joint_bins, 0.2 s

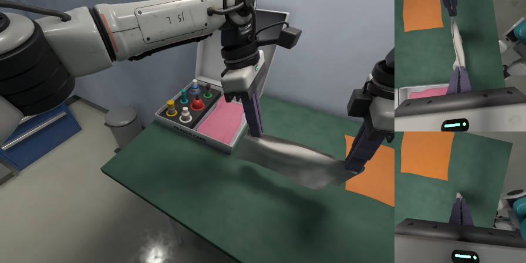R joints 115 70 -99 124 105 -110 -3, 323 -346 179, -12 -18 -98, -83 55 0, 3. L joints 102 -9 -91 56 -59 81 -58, 433 -178 180, -21 -33 -92, -84 54 0, 4. Torso joints 312. Base. Head -5 46. Camera 150 -7 482, 69 -6 -72, -9 -100 0

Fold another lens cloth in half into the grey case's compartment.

128 128 128 128 128 128 128 7 128 128 128 128 128 128 128 9 128 128 128 128 128 128
